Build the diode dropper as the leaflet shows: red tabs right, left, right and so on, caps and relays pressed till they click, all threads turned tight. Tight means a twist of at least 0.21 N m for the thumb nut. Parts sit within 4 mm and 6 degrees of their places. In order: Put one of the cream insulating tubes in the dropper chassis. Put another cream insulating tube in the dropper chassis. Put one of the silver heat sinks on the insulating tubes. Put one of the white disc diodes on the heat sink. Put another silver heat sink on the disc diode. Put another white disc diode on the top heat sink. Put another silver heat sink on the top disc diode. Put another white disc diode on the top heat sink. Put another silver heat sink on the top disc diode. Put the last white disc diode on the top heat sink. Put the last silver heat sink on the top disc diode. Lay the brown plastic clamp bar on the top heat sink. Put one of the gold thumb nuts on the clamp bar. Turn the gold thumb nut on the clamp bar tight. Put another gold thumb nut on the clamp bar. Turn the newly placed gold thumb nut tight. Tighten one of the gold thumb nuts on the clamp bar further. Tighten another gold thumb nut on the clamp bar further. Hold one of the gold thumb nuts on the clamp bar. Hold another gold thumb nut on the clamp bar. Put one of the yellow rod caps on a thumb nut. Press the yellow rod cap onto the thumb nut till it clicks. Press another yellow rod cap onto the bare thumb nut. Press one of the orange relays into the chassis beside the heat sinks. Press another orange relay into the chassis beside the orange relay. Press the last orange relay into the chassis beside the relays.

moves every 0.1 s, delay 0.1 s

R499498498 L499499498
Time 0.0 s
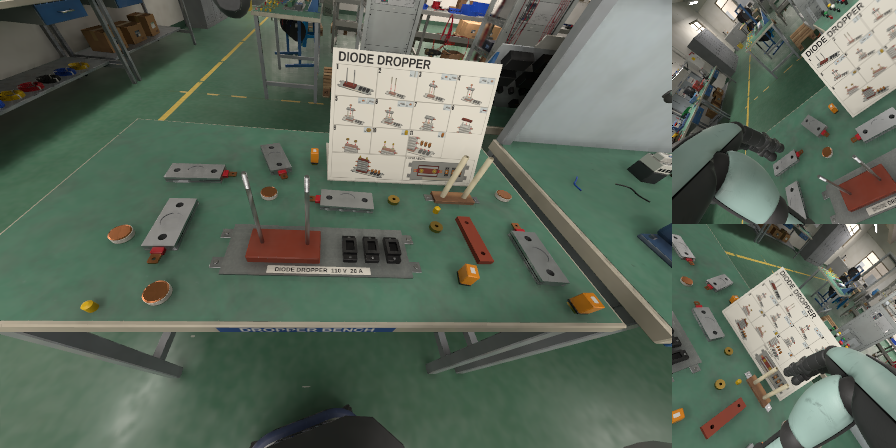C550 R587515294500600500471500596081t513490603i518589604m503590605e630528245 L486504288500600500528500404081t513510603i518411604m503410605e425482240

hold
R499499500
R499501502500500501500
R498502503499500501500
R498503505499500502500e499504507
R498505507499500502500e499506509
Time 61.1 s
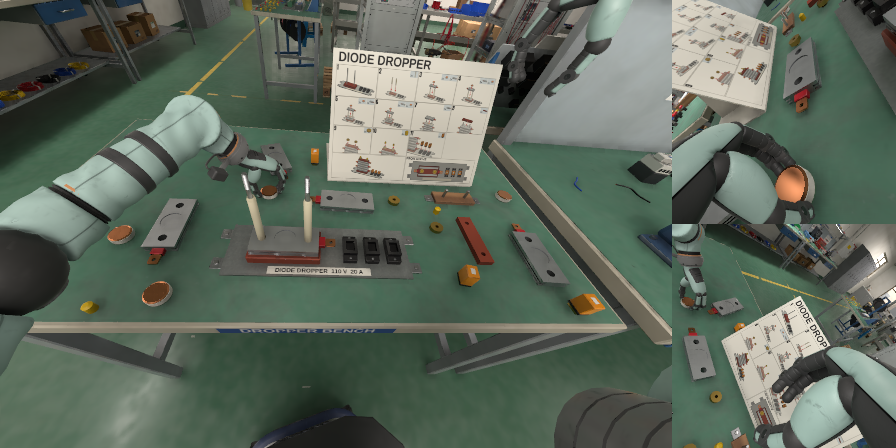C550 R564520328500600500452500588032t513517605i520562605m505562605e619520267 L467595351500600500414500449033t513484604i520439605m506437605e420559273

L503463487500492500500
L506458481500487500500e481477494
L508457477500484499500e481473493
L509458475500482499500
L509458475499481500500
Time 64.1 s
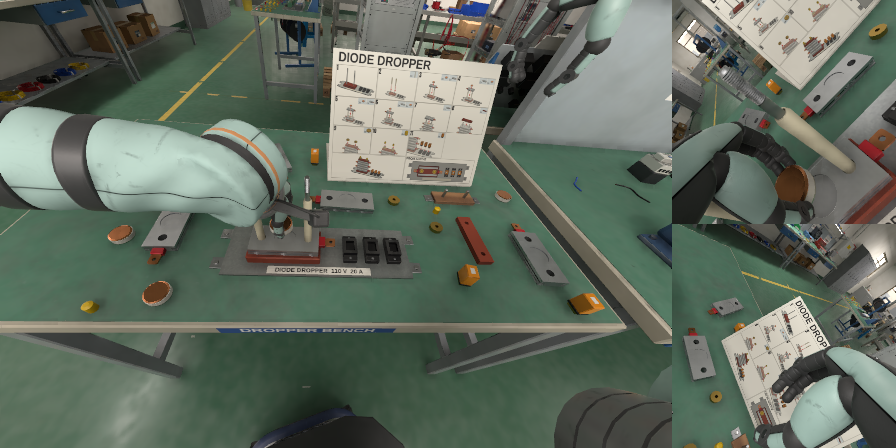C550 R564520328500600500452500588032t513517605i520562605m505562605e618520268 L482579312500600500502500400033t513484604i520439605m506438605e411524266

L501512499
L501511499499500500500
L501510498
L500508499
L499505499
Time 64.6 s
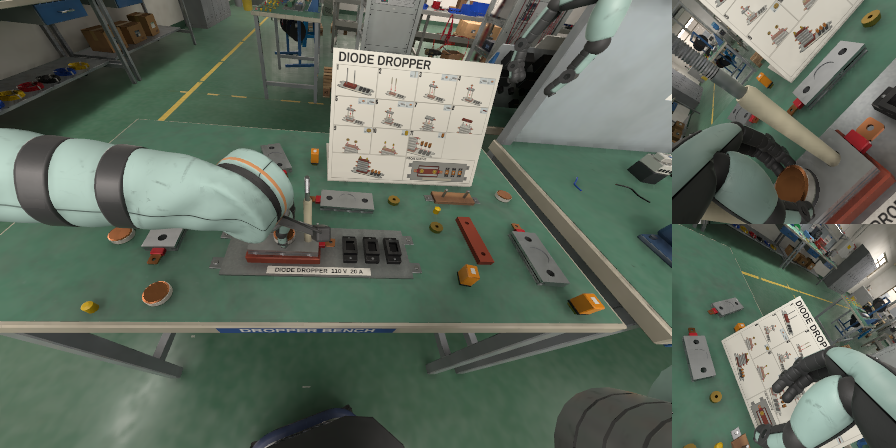C550 R564520328500600500452500588032t513517605i520562605m505562605e618520268 L483586312500600499502499400033t513484604i520439605m506438605e412528268

L499502498
L500500498
hold
hold
R494505501500502500500t500497500i500503500m500503500 Lt500488498i500507499m499507499
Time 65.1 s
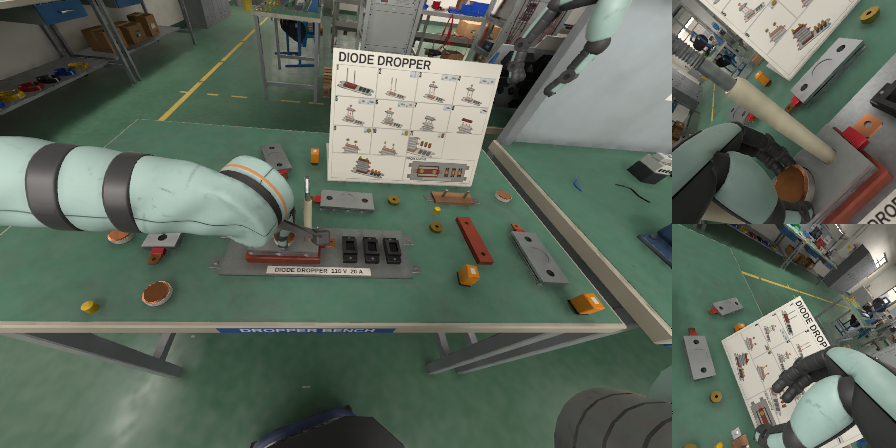C550 R564520328500600500452500588032t513517605i520562605m505562605e618520268 L483588312500600499502499400033t513484604i520439605m506437605e412529269

R487512503500503500500t500492500i500509500m500508500 Lt500496500i500502500m500502500
R481519506500505500500t500486500i500514500m500514500 Lt500501500i500499500m500499500
R476526508500507500500t500483500i500517500m500517500 L499499499t500501500
R470532510500509500500t500485500i500514500m500514500 Lt500502500i500498500m500498500
R467536512500510500500 L499497499t500502500i500497500m500498500
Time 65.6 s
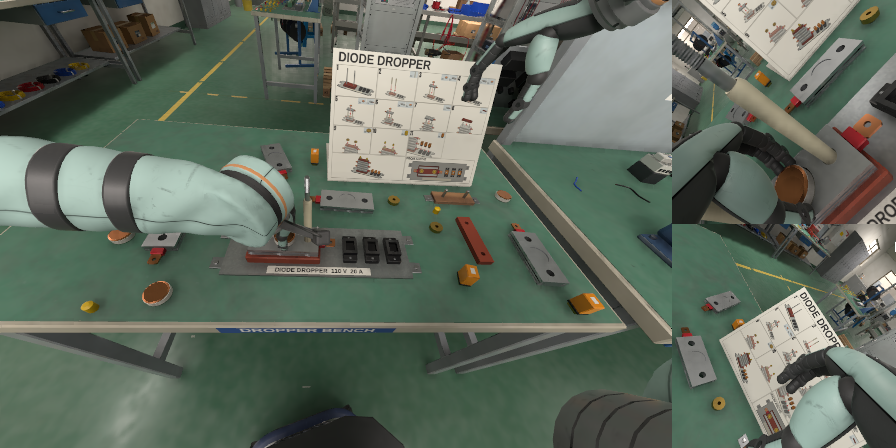C550 R555531332500600500461500592063t513502605i520578606m505577605e617521270 L483588312500600499502499400036t512485604i520437605m506436605e412529269

R466538512500510500500 L499490499t501506500i500493500m500494500
R465539512501510500500 L500482499t501507500i500491500m500492500
R465538512501510500500 L500472498t500506500i500493500m500494500
R466538512500510501500 L499463498
R466539512501510501500 L499455499
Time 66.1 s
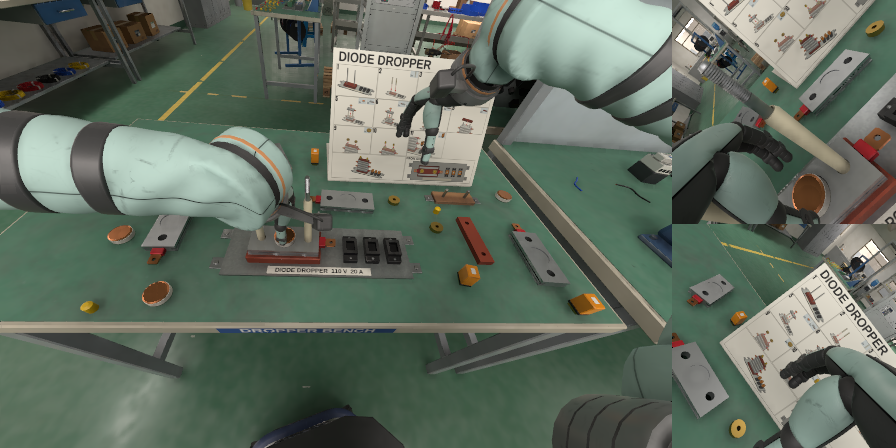C550 R536553339500600499479501598075t513495605i520583605m505583605e609524284 L483579312500600499502499400052t513492604i520428606m506428605e412525267

R466539512501510500500e468511530 L499450499
R467538512501510500500e467511528 L497447497
R469536511501509500500 L492448495
R475533509501507500500 L481453491
R482529506501505500500 L470461487
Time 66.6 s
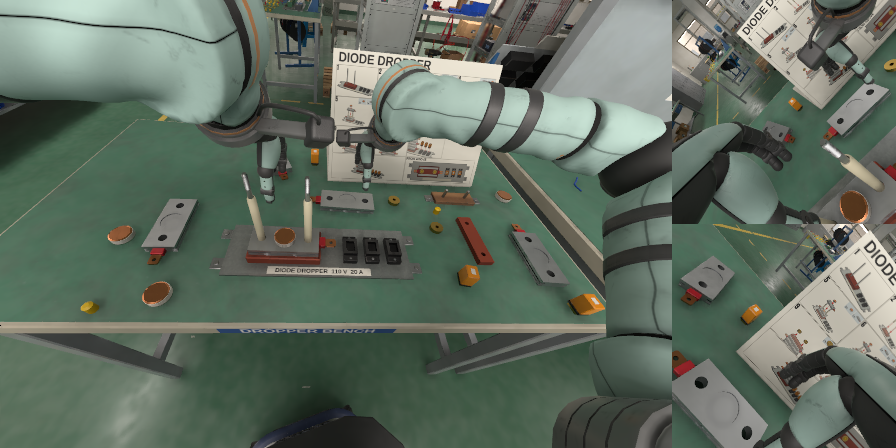C550 R519575346500600499497501600075t513495605i520583605m505583605e593530299 L481552311500600499502499400053t513493604i520428605m506428605e412510260

R489523503501503500500 L461471484500499500500
R495516500 L455480481
R498508499 L452485480500499500500
L452487480
L452487481500499501500
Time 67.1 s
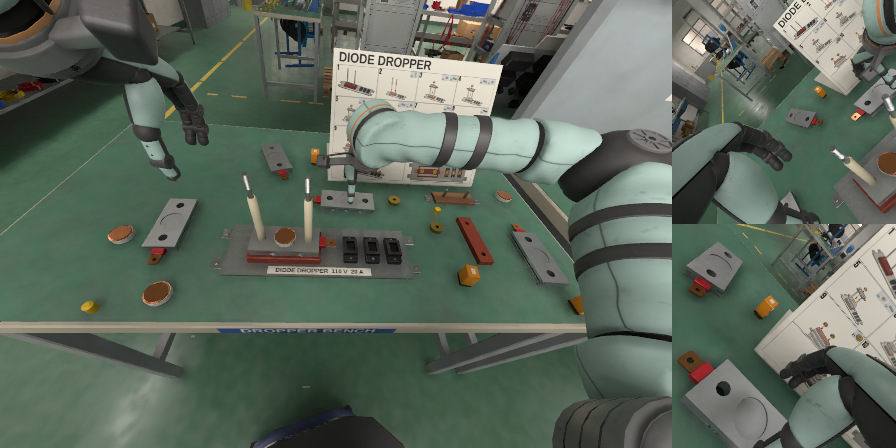C550 R515585348500600500501500600075t513495605i520583605m505583605e587535303 L458539302501600500503500400053t513493604i520428605m506428605e395507244

L452487481
L452487481499499501500
L453487481499498501500
L452487481
L452486480
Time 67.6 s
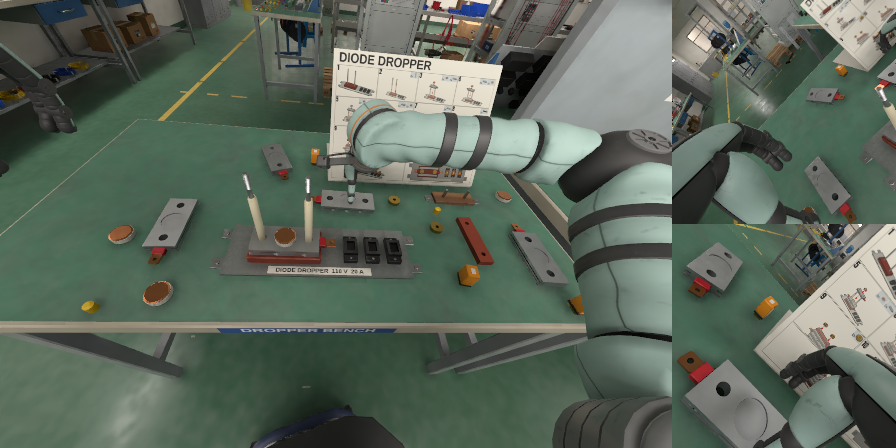C550 R515585348500600500501500600075t513495605i520583605m505583605e587535303 L432532292500600500505500400053t513493604i520428605m506428605e381512223

L452487481500499500500
L453487481
L453487481499498501500
L453486481
L455486482
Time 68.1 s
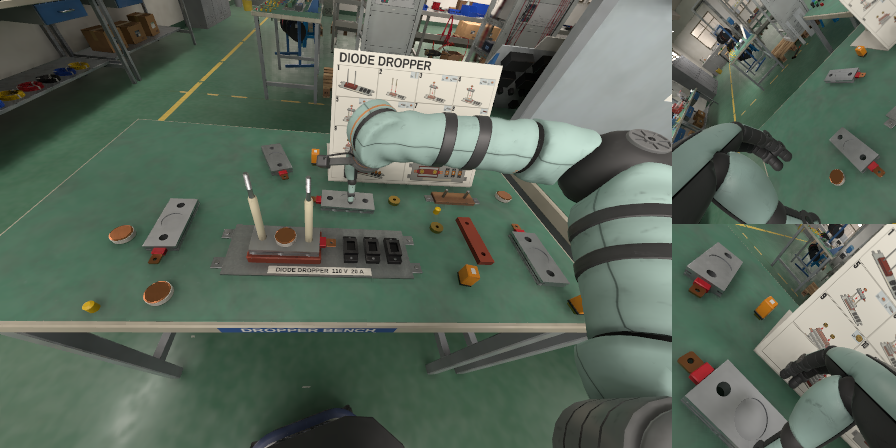C549 R515585348500600500501500600075t513495605i520583605m505583605e587535304 L405526282501600500506500400053t513493604i520428605m506428605e375517204

L458488483500499501500
L466490486
L476492489
L489495494
L498497498
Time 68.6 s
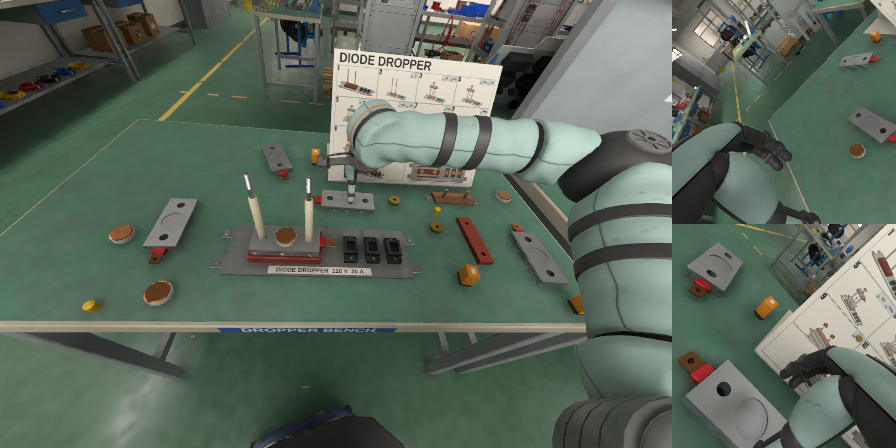C549 R515585348500600500501500600075t513495605i520583605m505583605e587535304 L387521275500600500507500400053t513493604i520428605m506428605e374520194

L501498499500499500500
hold
hold
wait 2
R502499500 L502498500
R503499500 L503498500
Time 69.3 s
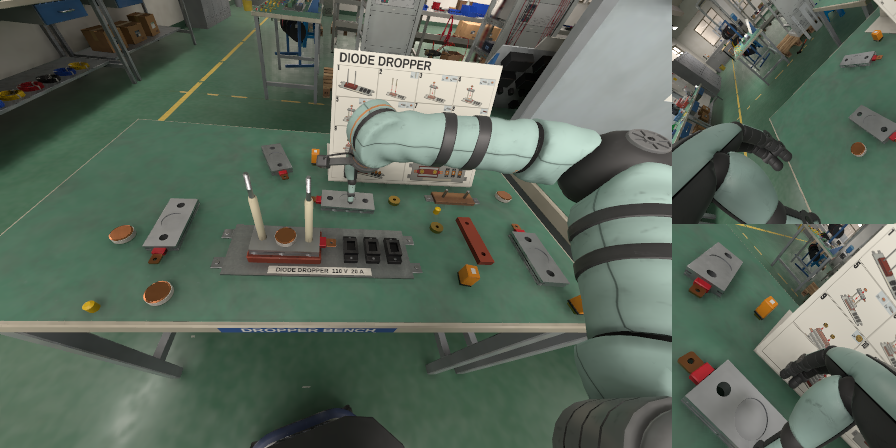C549 R515585348500600500501500600075t513495605i520583605m505583605e587535304 L386521275500600500508500400053t513493604i520428605m506428605e374520194

hold
hold
hold
R500504499
R500509500
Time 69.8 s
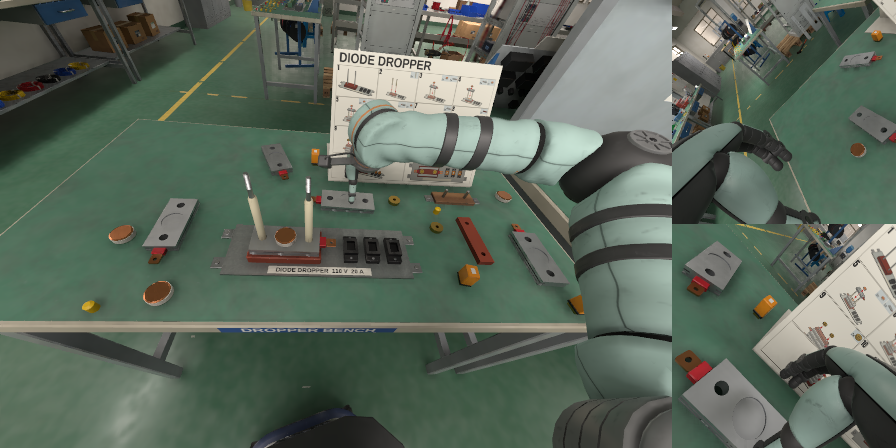C549 R515585349500600500501500600075t513495605i520583605m505583605e587535304 L387520275500600500508500400053t513493604i520428605m506428605e374520194

R500512501500501501500
R501514501
R501514500
R500513499500500500500
R500511499
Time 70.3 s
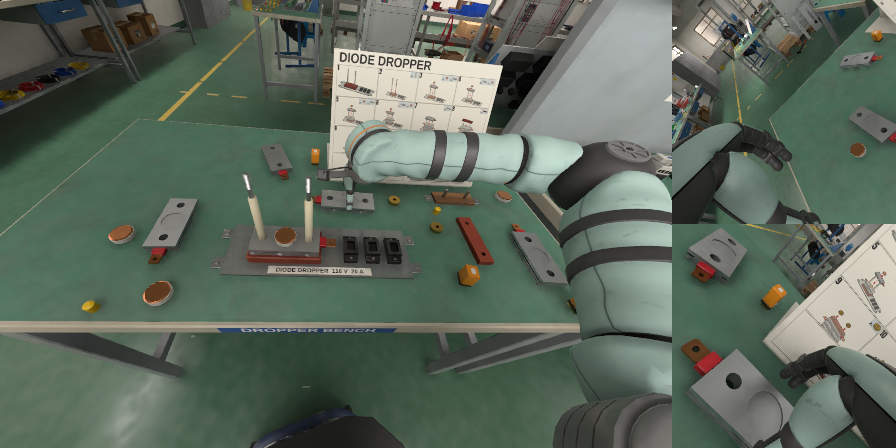C549 R515593349500600500502500600075t513495605i520583605m505583605e587539304 L387520275500600500508500400053t513493604i520428605m506428605e374520194

R501508499
R501505499
R501502499
hold
hold
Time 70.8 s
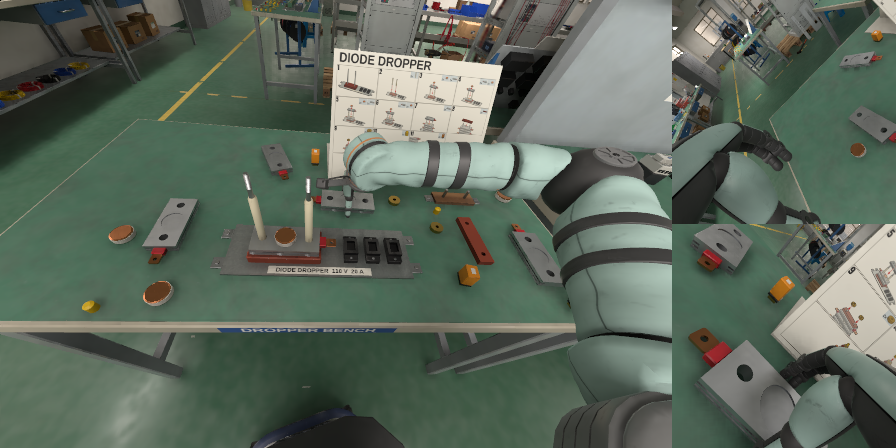C549 R515597349500600500502500600075t513495605i520583605m505583605e587542305 L387520275500600500508500400053t513493604i520428605m506428605e374520194

Rt500502500i500497500m500497500
Rt500504500i500495500m500495500
Rt500504500
Rt500504500i500495500m500495500
Rt500504500i500495500m500495500
Rt500504500i500495500m500495500
Rt500504500i500495500m500495500
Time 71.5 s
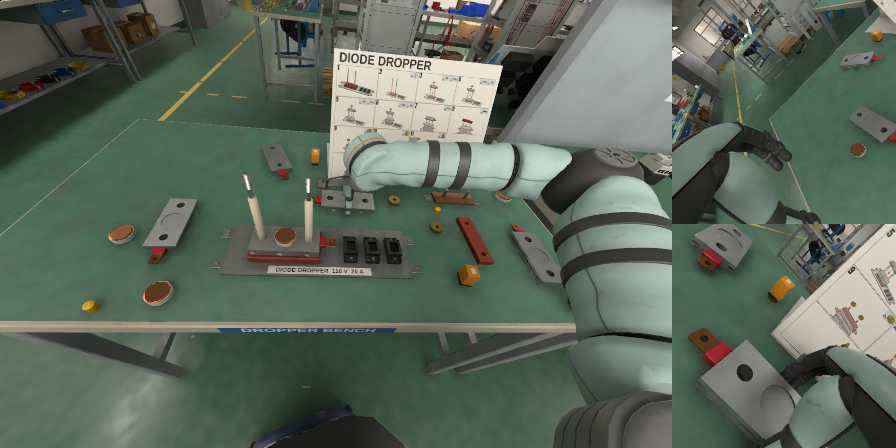C549 R515597349500600500502500600063t513501605i520576605m505576605e587542305 L387520275500600500508500400053t513493604i520428605m506428605e374520194

Rt500504500i500495500m500495500
Rt500504500i500495500m500495500
Ri500498500m500498500
Rt500516499i499493500m500493499
Rt501528497i499488499m500488498
Rt502531495i499485499m500486497
Rt502532494i499483498m500484496
Rt502531494
R500492500
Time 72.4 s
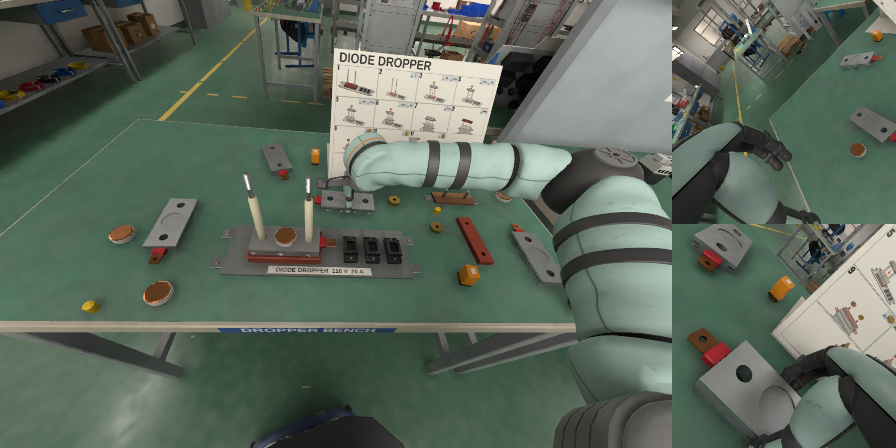C549 R515597349500600500502500600052t513506605i520571605m505571605e587542305 L387520275500600500508500400053t513493604i520428605m506428605e374520194

R500484499
R499473497
R497463494
R494456491
R490451488
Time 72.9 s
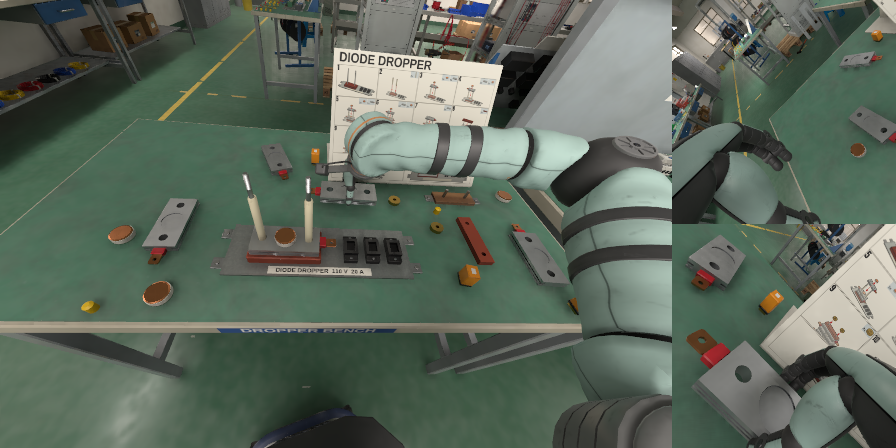C550 R514587348500600500502500600052t513506605i520571605m505571605e587537304 L387520275500600500508500400053t513493604i520428605m506428605e374520194

R488448485
R487447484500499500500
R487447484
R486448482
R482451478
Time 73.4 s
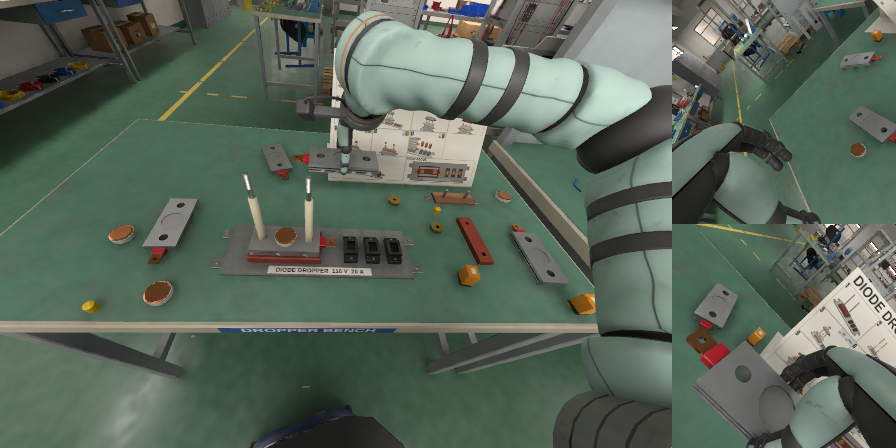C549 R508560341500600500501500600052t513506605i520571605m505571605e582522302 L387520275500600500508500400053t513493604i520428605m506428605e374520194

R478457474500499500500
R474469468
R471480464500499500500
R472490465
R475497469500499500500
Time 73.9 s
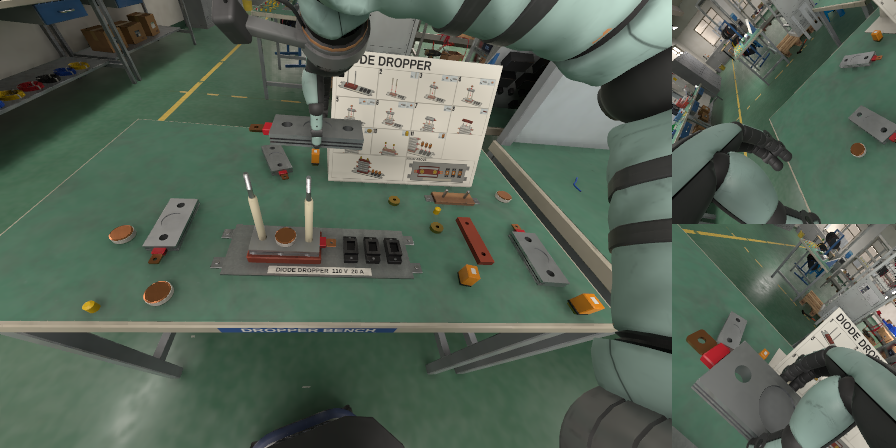C549 R494541326500600500500500600052t513506605i520571605m505571605e569507299 L387521275500600500508500400053t513493604i520428605m506428605e374520194

R479500474
R484502479499499500500
R491505486
R497507493
R500504497
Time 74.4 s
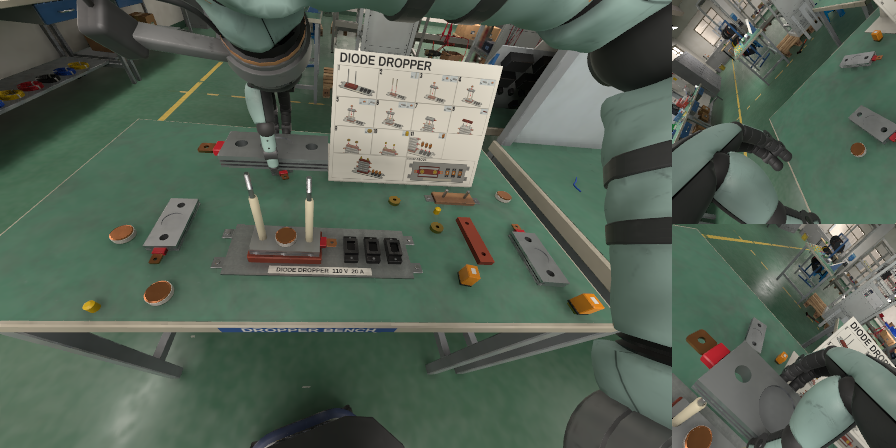C549 R483543313501600500498500600052t513506605i520571605m505571605e559502297 L387521275500600500508500400053t513493604i520428605m506428605e375520194

hold
R501498499
L501498499
Rt504531494
Rt503531494
hold
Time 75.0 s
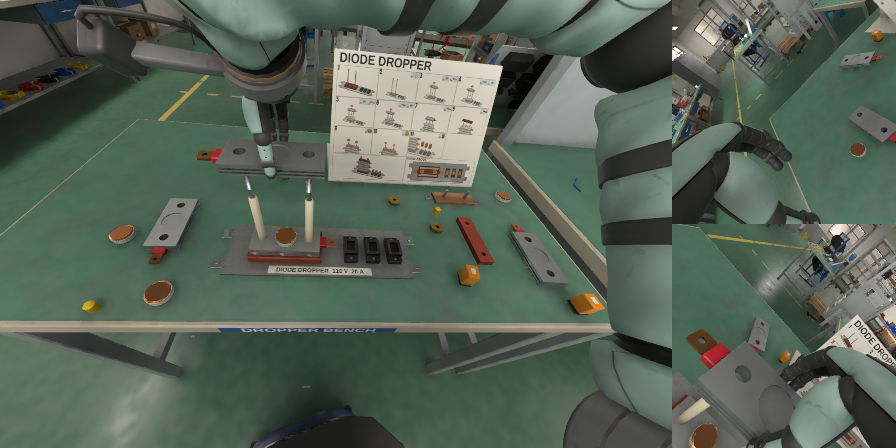C549 R483544312500600499498501600052t513506605i520571605m505571605e558502297 L387521275500600500508500400053t513493604i520428605m506428605e375520194

Rt501531494
Rt500531494
Rt499531494
hold
hold
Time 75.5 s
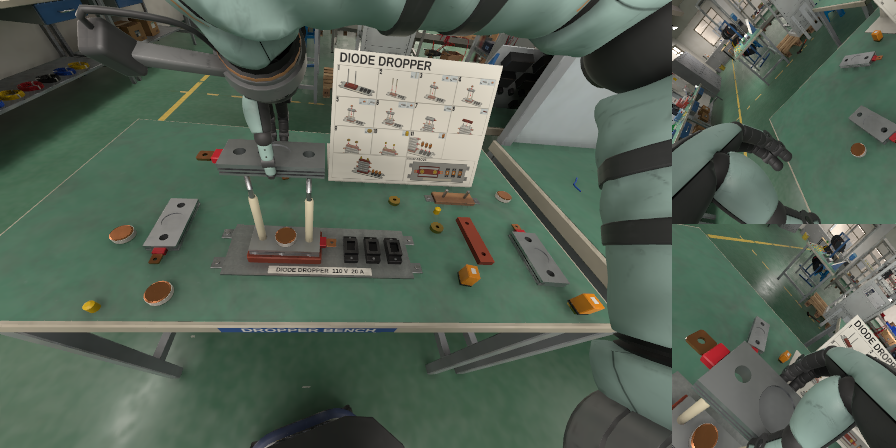C549 R483544312500600499498501600052t512506605i520571605m505571605e558502297 L387521275500600500508500400053t513493604i520428605m506428605e375520194

hold
hold
R501501499
R501504500501501501500
R502504500501502501500
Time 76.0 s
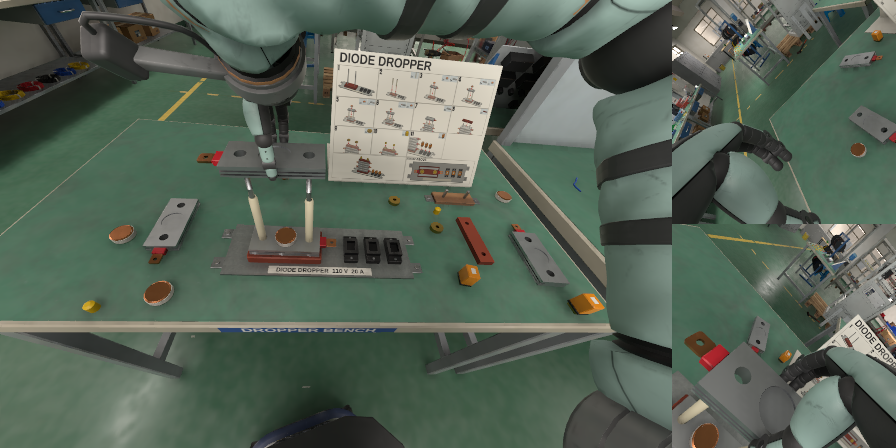C549 R483545312500600500498500600052t511506605i520571605m505571605e558502297 L387521275500600500508500400053t513493604i520428605m506428605e375520194

R502504499500502501500
R501504499
R501504499
R502505499
R502508499
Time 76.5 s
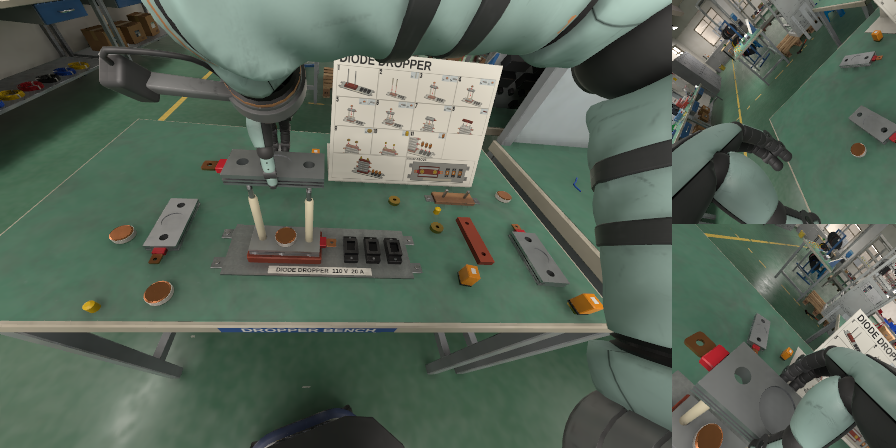C549 R483549313499600500500500600052t511506605i520571605m505571605e558503298 L387521275500600500508500400053t513493604i520428605m506428605e375520194

R502513499
R501517499
R501517499
R501515499
R501512499
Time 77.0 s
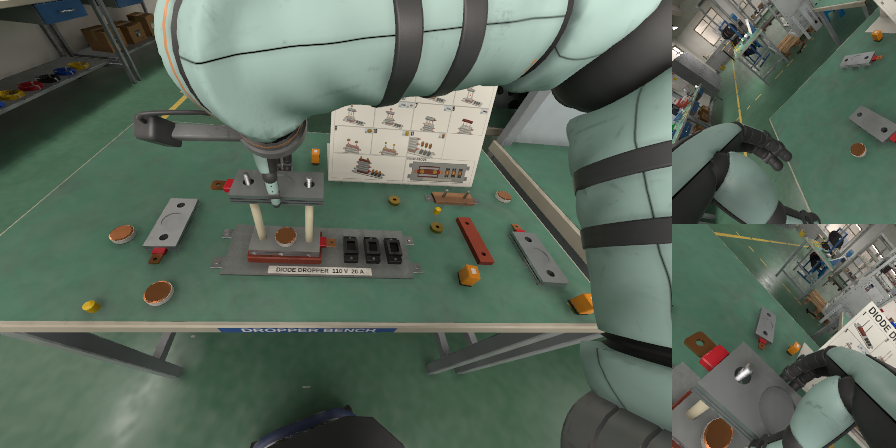C549 R483558313499600500501500600052t511506605i520571605m505571605e557507300 L387521275500600500508500400053t513493604i520428605m506428605e375520194

R502510499
R502513499
R501519499e496516508
R501528499
R501533499
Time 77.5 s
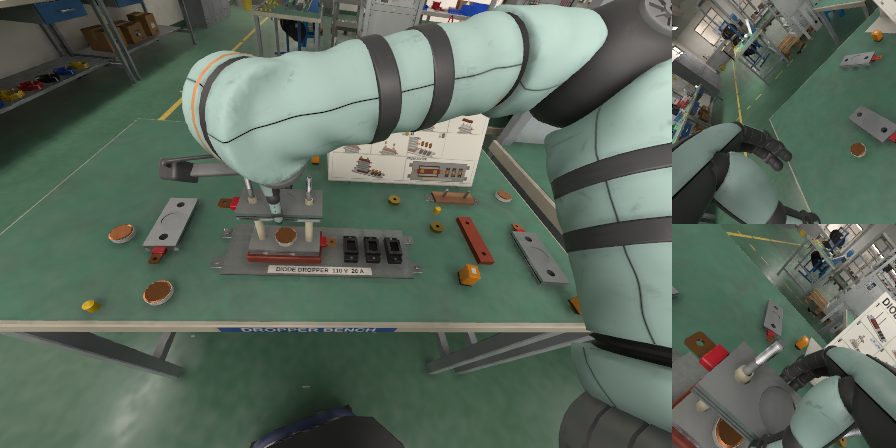C550 R483568312499600500500500600052t511506605i520571605m505571605e556511303 L387520275500600500508500400053t513493604i520428605m506428605e375520194

R501528499
R502521499
R502515498
R501511499
R501508499
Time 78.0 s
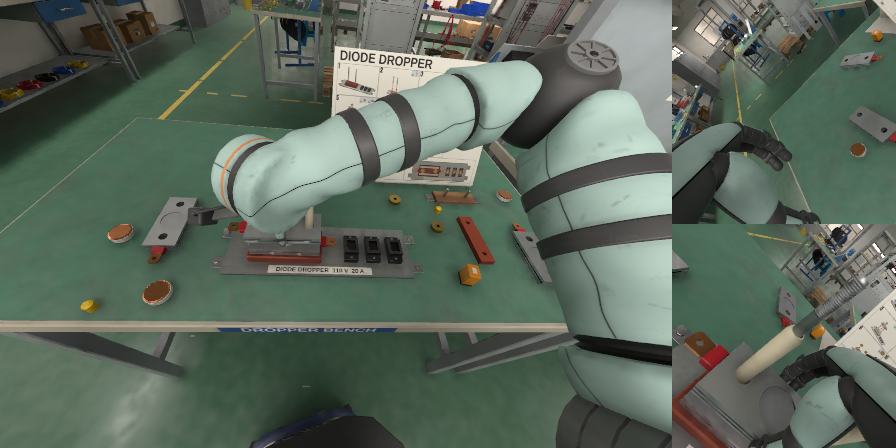C550 R483581312499600500500500600052t511506605i520571605m505571605e554519306 L387520275500600500508500400053t513493604i520428605m506428605e375520194

R501504499
R501501499
hold
hold
R502499499t504523497i499488499m500488498
Rt501508500i500496500m500496500
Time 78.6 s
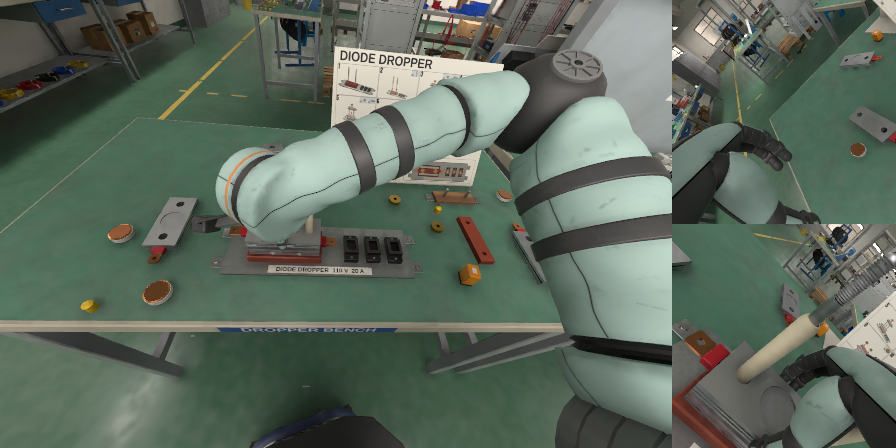C550 R483584312499600500500500600052t511506605i520571605m505571605e554521307 L387520275500600500508500400053t513493604i520428605m506428605e375520194

Rt500499500i500501500m500501500
Rt499499500i500501500m500501500
Rt499499500i500502500m500502500
Rt499498500i500502500m500502500
Rt500495500i500506500m500506500
Rt501493500i500508500m500508500
